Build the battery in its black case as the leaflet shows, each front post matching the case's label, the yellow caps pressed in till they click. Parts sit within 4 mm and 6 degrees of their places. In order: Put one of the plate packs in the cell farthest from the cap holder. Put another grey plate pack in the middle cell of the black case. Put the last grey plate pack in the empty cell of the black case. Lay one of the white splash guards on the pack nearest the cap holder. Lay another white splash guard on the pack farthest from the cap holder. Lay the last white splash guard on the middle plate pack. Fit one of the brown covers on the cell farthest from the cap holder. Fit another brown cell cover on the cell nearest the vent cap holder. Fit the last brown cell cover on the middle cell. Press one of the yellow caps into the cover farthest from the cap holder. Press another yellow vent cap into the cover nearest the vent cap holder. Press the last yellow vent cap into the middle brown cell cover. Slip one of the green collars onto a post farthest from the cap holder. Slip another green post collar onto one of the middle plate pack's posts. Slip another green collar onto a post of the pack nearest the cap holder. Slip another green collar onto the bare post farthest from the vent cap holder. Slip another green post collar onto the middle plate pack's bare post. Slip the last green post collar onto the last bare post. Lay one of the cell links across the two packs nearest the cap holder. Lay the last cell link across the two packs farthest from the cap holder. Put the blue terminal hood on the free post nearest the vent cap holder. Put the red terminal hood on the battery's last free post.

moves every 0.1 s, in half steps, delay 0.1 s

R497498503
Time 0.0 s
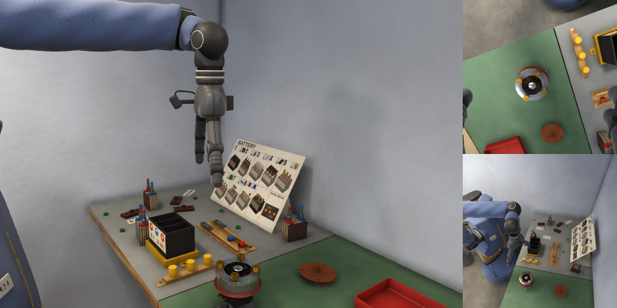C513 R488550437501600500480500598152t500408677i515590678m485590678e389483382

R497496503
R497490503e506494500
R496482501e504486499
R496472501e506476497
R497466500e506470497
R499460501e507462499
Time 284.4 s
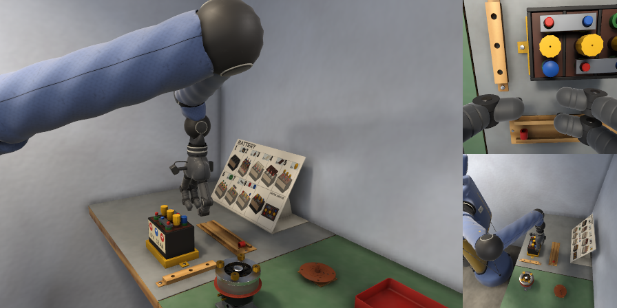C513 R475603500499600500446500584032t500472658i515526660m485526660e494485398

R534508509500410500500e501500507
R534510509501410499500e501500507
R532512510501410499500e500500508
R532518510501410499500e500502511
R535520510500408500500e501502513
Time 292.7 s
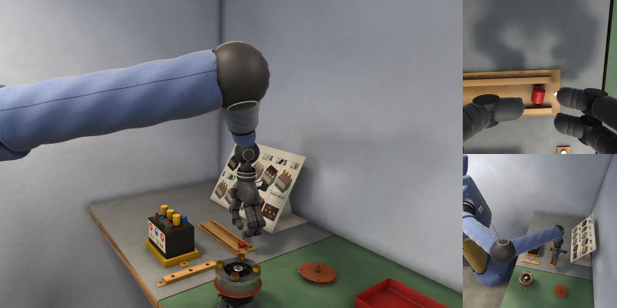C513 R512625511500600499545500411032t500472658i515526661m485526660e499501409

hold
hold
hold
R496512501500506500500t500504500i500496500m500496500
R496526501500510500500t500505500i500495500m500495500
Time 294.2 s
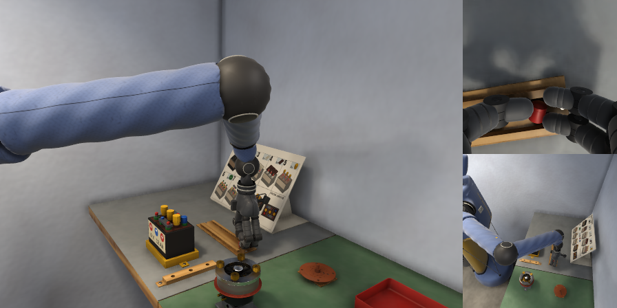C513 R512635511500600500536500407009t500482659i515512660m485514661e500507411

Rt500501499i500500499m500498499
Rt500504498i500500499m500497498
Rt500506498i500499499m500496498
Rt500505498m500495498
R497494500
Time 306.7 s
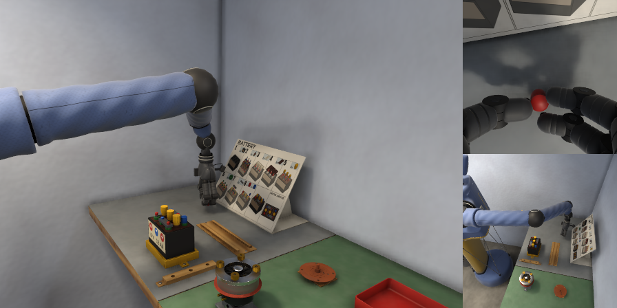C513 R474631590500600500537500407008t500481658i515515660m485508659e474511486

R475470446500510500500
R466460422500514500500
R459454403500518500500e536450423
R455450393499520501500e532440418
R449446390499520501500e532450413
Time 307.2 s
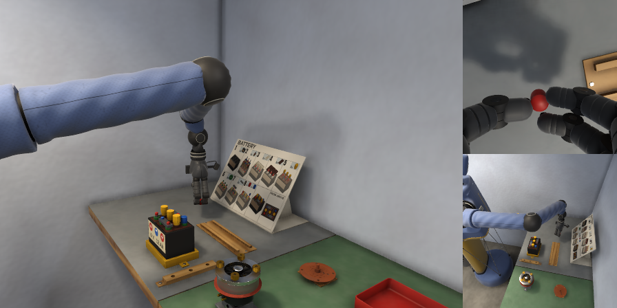C513 R467623572501600501526500403008t500481658i515515660m485508659e482505471

R451448389499520501500
R452448390499522501500t500502500i500495498
R452448390497522503500
R451446389497520503500e521478415
R452446390496520501500e518474415
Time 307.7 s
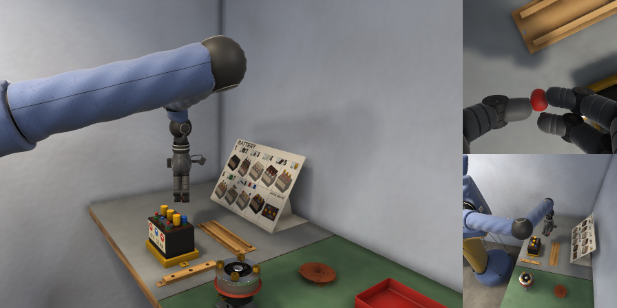C513 R455610543501600501508501400008t500481659i515515660m485508659e490495447

R451446389496520501500e515476415
R450452392496520501500e512478418
R453466398499520501500e498452424
R459482406499518501500e487434435
R466500427497514503500e491458453
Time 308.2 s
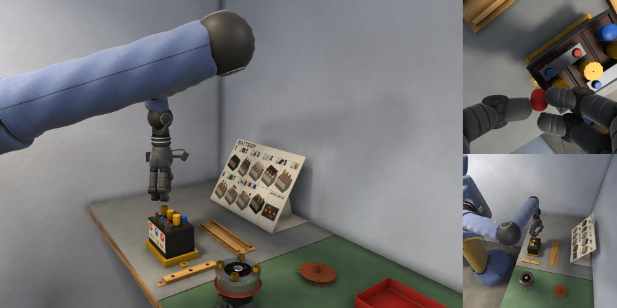C513 R444599516501600502490502401009t500481659i515515660m485508659e493486425

R475518452496510501500
R489526477
R496520493
R497510500
hold
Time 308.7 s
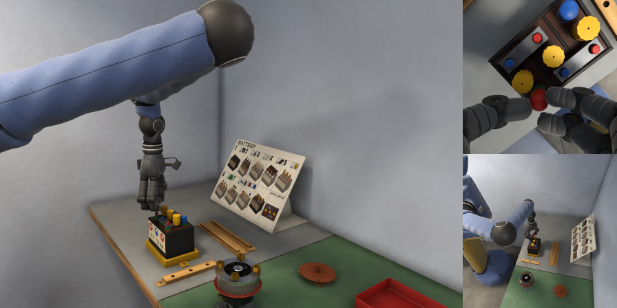C513 R440604507500600500484500401008t500481659i515515660m485508659e492482420

hold
hold
R497500500
R496502501
R496504501
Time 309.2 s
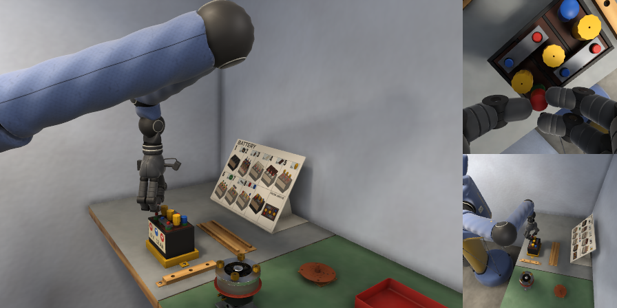C513 R440604507500600500484500401008t500481659i515515660m485508659e492482420

R496506501
R496508499
R496508499
R497510500
R497512500
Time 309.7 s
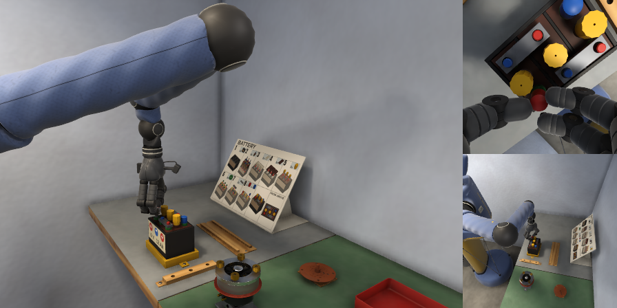C513 R440607507500600500484500401008t500481659i515515660m485508659e493484421

R497508500
hold
hold
Ri500497498
Rt500501500i500499500
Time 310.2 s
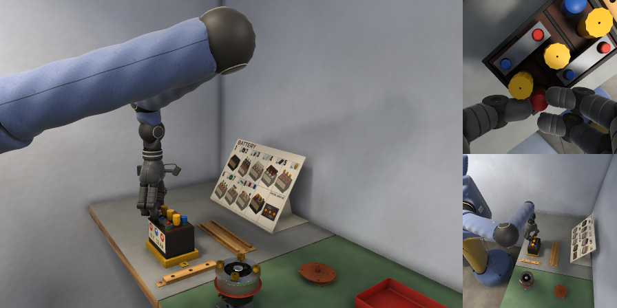C513 R440608507500600500484500401008t500481659i515515660m485508659e493485422

Rt500499500i500501500m500501500
Rt500498500i500502500m500503500
Rt500496500i500503500m500504500
Rt500495500i500504500m500505500
Rt500489501i500511500m500516501
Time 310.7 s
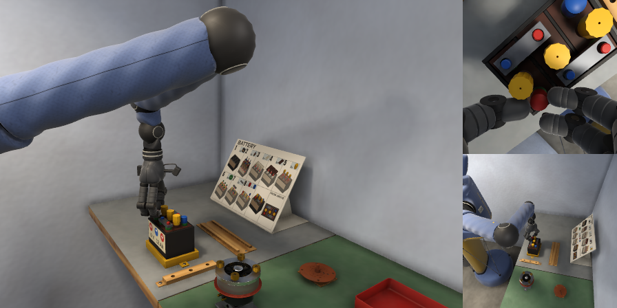C513 R440608507500600500484500401014t500478659i515517661m485511659e493485422

Rt500485502i500518502m500524503
Rt500484511i500524515m500529516
Rt500482516i500522517m500523517
Rt500488513
Rm500506505
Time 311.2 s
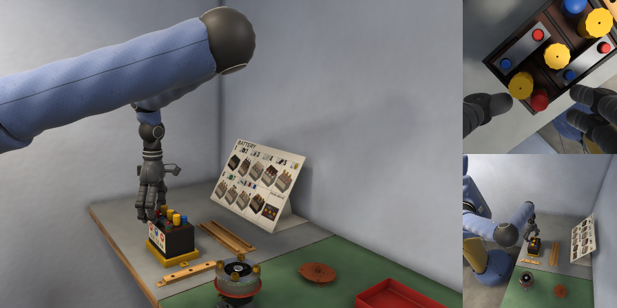C513 R440608507500600500484500401068t500455673i515546676m485545675e493485422

Rt500499502
hold
Rt500499499
Rt500499500
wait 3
R497494500
R497490500
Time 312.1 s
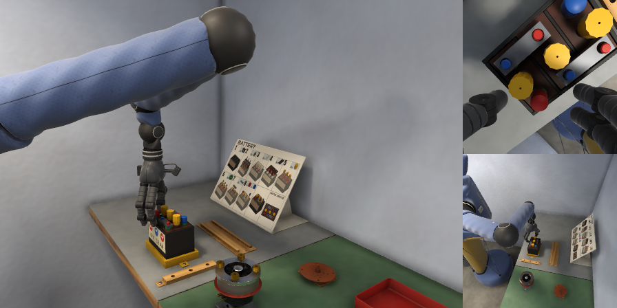C513 R440608507500600500484500401075t500450677i515548678m485548678e493485422

R497488500
R499486499
R503478497e499490484
R507468496e497484477
R510464496e498486475
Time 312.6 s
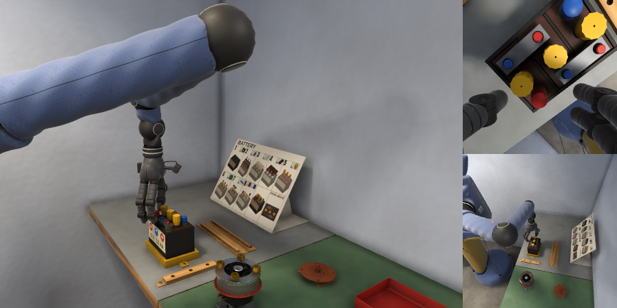C513 R440605507500600500484500401075t500451677i515548678m485548678e493483420

R511464494e499490473
R518460493e500490466
R528454492500500500500e499488459
R534450489e498486455
R536450488e491472456
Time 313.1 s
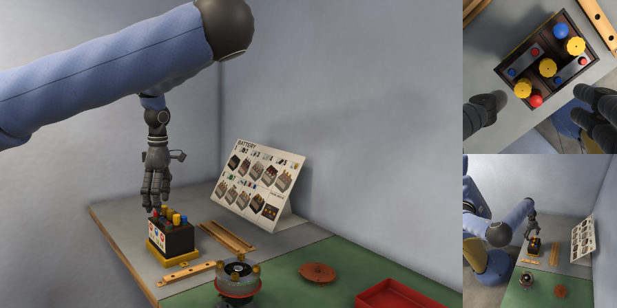C513 R446596505500600500484500401075t500451677i515548678m485548678e492479413

R534454489e484458463
R533456491e485464464
R531456489e492482463
R531460489e498494466
R524468490e499496473
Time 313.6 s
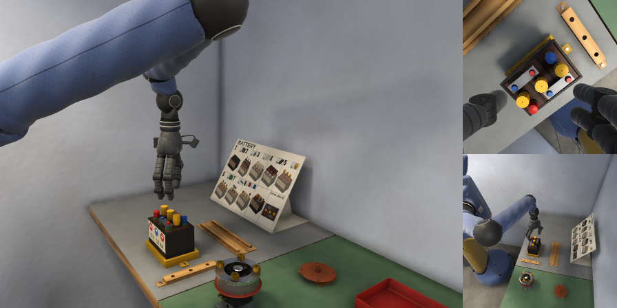C513 R455584502500600500484500401075t500451677i515548678m485548678e489471403

R517478495
R509484497
R506486497
R503490497
hold
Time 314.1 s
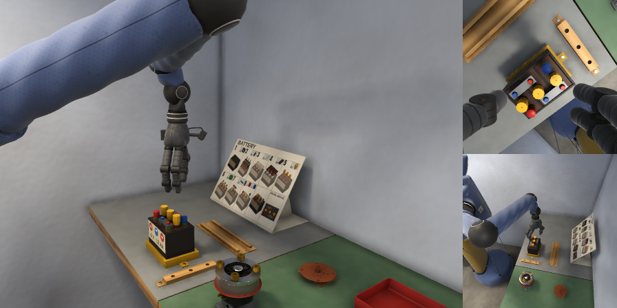C513 R461579501500600500484500401075t500451677i515548678m485548678e488469398

R497496500
hold
hold
hold
hold
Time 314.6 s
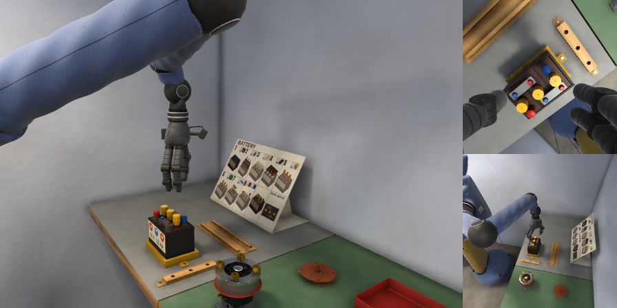C513 R461578501500600500484500401075t500451677i515548678m485548678e488469398

hold
hold
hold
hold
hold
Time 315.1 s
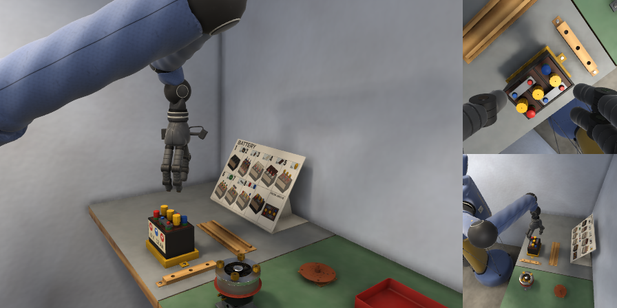C513 R461578501500600500484500401075t500451677i515548678m485548678e488469398

done
